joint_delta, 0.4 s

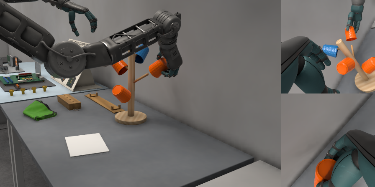R joints 46 14 -5 66 38 -85 82, 723 -220 1064, 19 86 -46, 45 -50 -74, 43, tips 15 14 124, 21 70 125, 4 74 125, -13 67 121. L joints 86 57 -85 121 62 -47 35, 534 95 1174, 21 -16 -96, -75 61 -26, 53, tips 15 -13 124, 21 -81 126, 4 -81 126, -12 -82 121. Torso joints 454. Base. Camera 7 -1094 1262, 55 79 -27, 82 -57 2

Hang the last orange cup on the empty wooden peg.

R506492503494505493509485t501523496i499485496m500494499r500498500 L500500500500501500499501t500501500i500500500m500499500r500500500 B500500500
